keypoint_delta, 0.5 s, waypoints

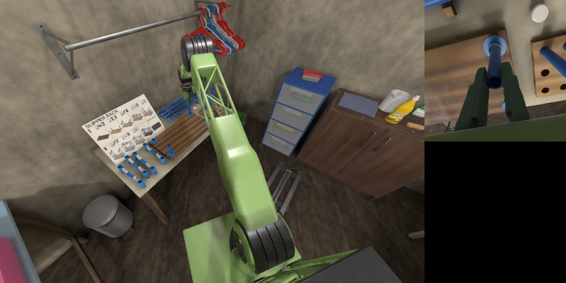R -181 762 1056, 0 100 0, 61 0 79, 18. Base. Camera 890, 0 75 66, 100 0 0

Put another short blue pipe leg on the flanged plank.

R500508500511500515488500486 B500500500
